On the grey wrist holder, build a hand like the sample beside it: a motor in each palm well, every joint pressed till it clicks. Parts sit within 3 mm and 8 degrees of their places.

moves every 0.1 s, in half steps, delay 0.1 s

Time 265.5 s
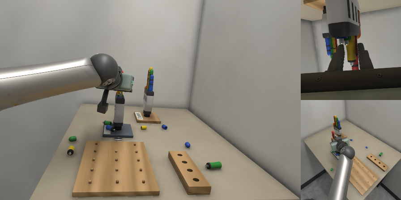C512 R478535442509534594400500510024e405528328

R500472500
R498460498498500500500
R496454491494498499500
R487470470481494498500
R476496448469492499506e483438479
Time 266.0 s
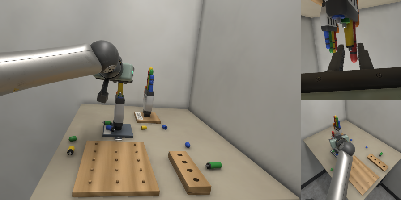C512 R477526441508536593400500509024e406521327

R466528428459490499500e474440473
R460552413450486497500
R457562407446486498500
R458566405446486498500
R458566405446486498500e471442488
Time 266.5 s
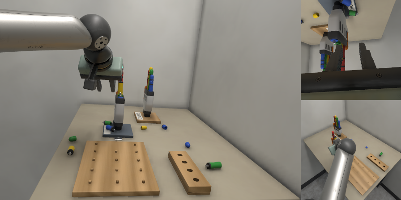C512 R467537418500573568400504496030e397499320

R460568404446486498500
R461568408446486498500
R462564412450486497500
R470554431461490498500e488466503
R481544453473494500500e497486503
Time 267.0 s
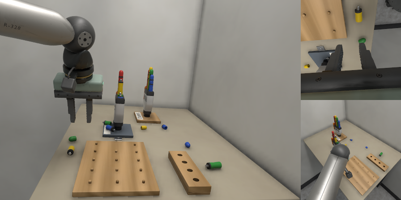C512 R457553395497596529402502483030e391487319

R491532477485496499500
R497518495
R500508500
hold
hold
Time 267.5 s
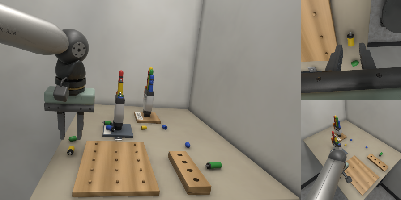C512 R454561388497599517402500479030e391486319

hold
R499516504
R499534506
R499540506
R499538504e510524500
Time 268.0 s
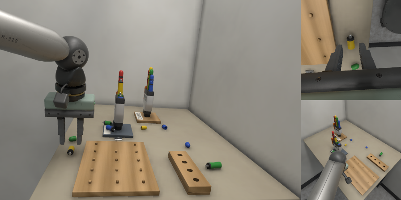C512 R454567389497599517402500479030e392488319

R498530502
R500518502
hold
R500502500
R500500500500500500470
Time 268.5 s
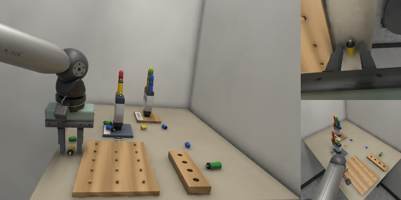C512 R454571390497599517402500479030e393491319

hold
hold
hold
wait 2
R500490498
R500478500
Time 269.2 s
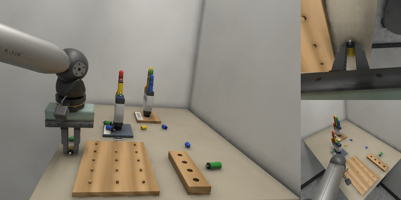C512 R454571390497599517402500479015e393491319

R503468505499496496500
R507464511499488488500e492484500
R515464519499476476500e489486496
R521464528498466466500e489486498
R524464534497462460500e487488497
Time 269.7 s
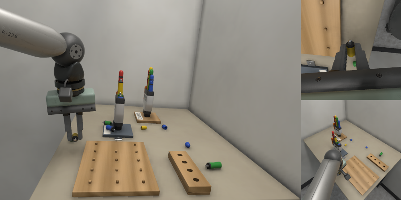C512 R457562393508598516407513466015e391486319

R524462536496458456500e487492495
R525460538496456456500e486496493
R525462539498458455500e486502491
R525462539498458455500e488508490
R523460540496456456500e487512489
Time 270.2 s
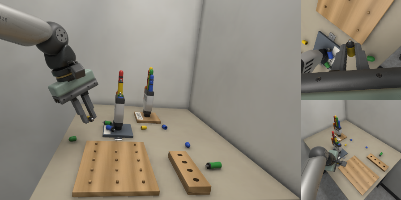C512 R464550405543587525445547431015e387485317

R524460542498456455500e490518490
R524460542499456457500e491524488
R521460540498456455500e492528490
R519462541498458455500e494528491
R517462541498458455500e496526493
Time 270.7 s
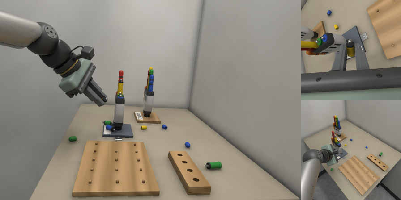C512 R470539416561565545501557418015e385491314

R518462543498456455500e502522498
R518464543496456456500e503514497
R515464542497456458500e510494508
R513464542499456457500e511464514
R513466542498456455500
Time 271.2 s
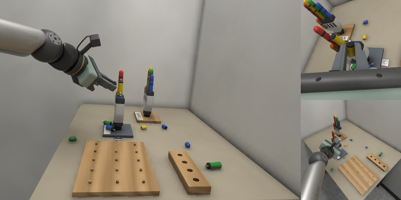C512 R474529427560543568552544427015e386492314

R513466542498456455500
R511464541499456457500
R509466541499458457500
R506472538499460459500
R504486528499470469500
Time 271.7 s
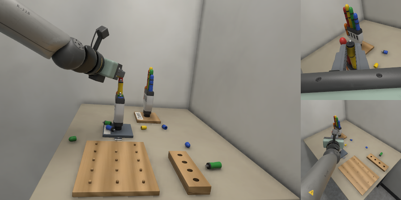C512 R477520439540522589589512456015e394470328

R502498520500480480500
R502506510
R500512502500498498500
R500508500
hold
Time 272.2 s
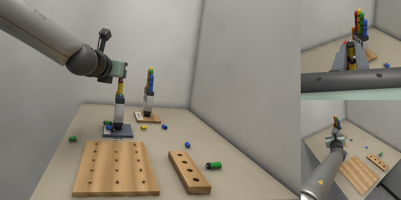C512 R478521442531518593595500468015e400471332

hold
hold
R500506500
R500512500
R500514500
R500514500
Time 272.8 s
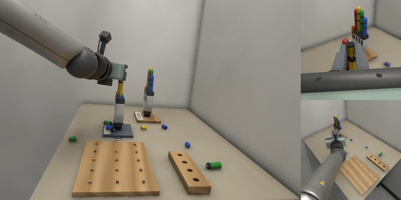C512 R478523442531518593595500468015e400473331

R500514500
R500518500
R500520500
R500526500
R500528500e503516497
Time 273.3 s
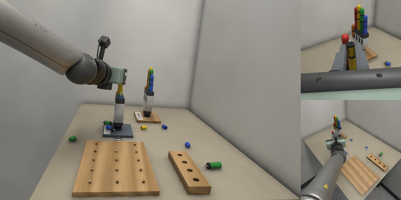C512 R478525442531516594595499468015e401477330

Re504510501
hold
hold
R502510500
R500498500
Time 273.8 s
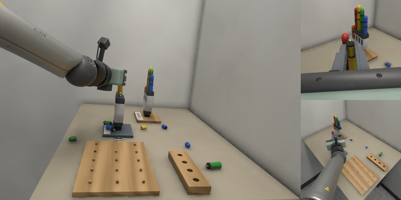C512 R478525442531516594595500468015e401479329

R500496500
hold
hold
R500496500502500500510
R500496500502500500508
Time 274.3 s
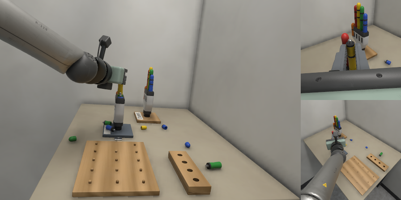C512 R478525442531518593595500468025e401476330

hold
hold
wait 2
R500488500
R500474500
R504460499
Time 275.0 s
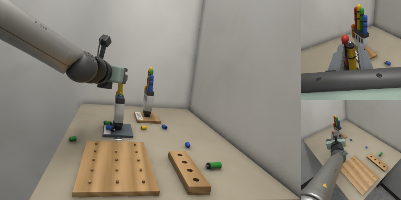C512 R478523442531518593595500468023e400474331

R511452495498502500500
R530456485495510503500
R550466475491522506506
R564484467482534512500
R572500464476544520500
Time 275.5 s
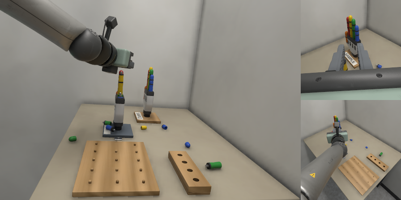C512 R487512438541524588590502457029e396459338

R571512468470546523500
R565520471469544525500
R547522481473536525500
R532520489476528522500
R527520492478524519500
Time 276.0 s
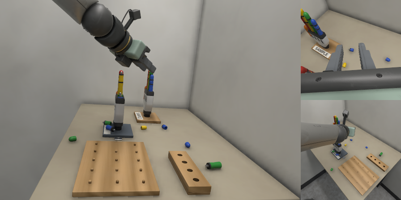C512 R503516431560555558567504426029e396437370

R522524497480520519500
R516530500480518521500
R511532506480516523500
R508534508480516523500
R505548515478516530500
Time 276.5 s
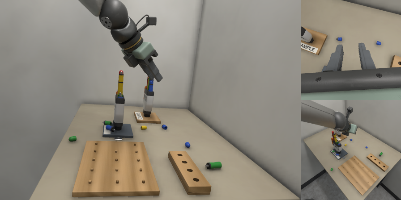C512 R508523431556574537554501416029e398433395

R501564524475518536500
R494576536474516541500e539562620
R485584544475514544500e541582622
R479586552477510546500e544598613
R475584555481506545500e544610595
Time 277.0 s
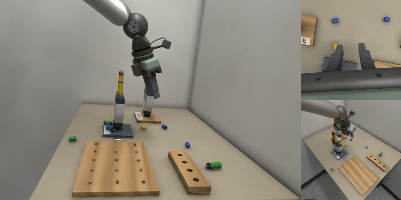C512 R507540439530595512542498409029e407447426

R477576546487502536500e538604569
R483564534493500524500e526582543
R490544519497500515500e517554523
R497528507
R500514500
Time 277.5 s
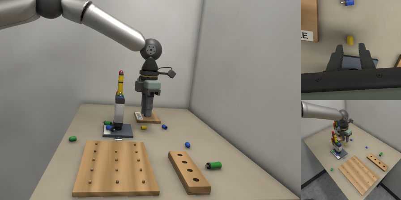C512 R502559450501600500540500408029e416471444

hold
R500502500
hold
hold
R500516500
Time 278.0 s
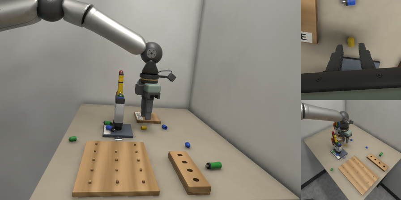C512 R502561450501600501540500408029e416472444

R500534500
R502544500
R502540500
R500530500
R500516502
